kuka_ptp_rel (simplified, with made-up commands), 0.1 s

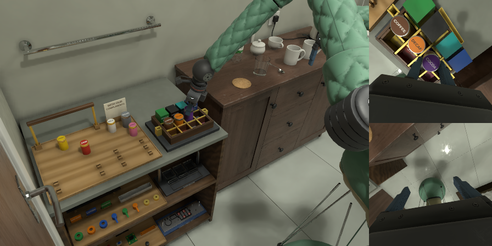R joints 83 44 -78 123 -91 99 -102, 631 -116 1018, 0 0 -100, 0 -100 0, 110. L joints 119 -15 142 119 94 30 137, 642 484 844, 13 18 -98, 81 -58 0, 41. Torso joints 649. Base. Camera -303 789 1609, 73 -22 -65, -26 -96 3

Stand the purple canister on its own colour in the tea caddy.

L: PTP_REL {A1 -0.54, A2 0.27, A3 0.31, A4 -0.22, A5 1.02, A6 -0.30, A7 -0.81}
L: GRIP(35.2)
